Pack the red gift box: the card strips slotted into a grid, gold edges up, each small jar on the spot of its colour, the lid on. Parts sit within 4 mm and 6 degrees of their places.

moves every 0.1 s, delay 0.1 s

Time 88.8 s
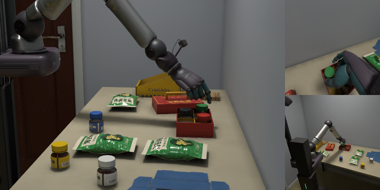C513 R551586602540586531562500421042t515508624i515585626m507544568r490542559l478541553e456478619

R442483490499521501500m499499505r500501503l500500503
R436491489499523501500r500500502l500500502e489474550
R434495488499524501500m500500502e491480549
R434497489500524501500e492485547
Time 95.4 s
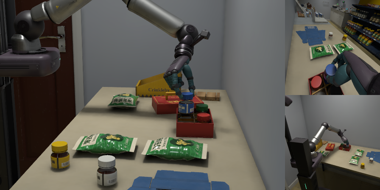C513 R536577575529589466423501436023t515519624i515571625m506545563r490543556l478542551e467489636

R499518499
R499525500
R499529501
R499528500
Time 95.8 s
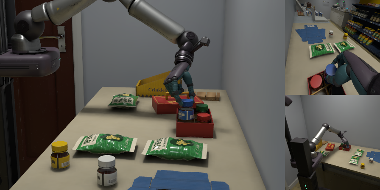C513 R536584574529589466423500436023t515519624i515571625m506545563r490543556l478542551e469492635

R499525500
R499519500
R499514501
R499508500
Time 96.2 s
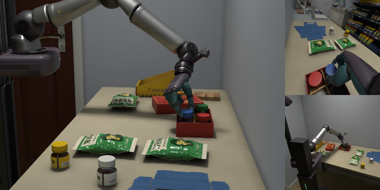C513 R536593574529589466423501436023t515519624i515571625m506545563r490543556l478542551e471498635

R499505500
hold
hold
hold
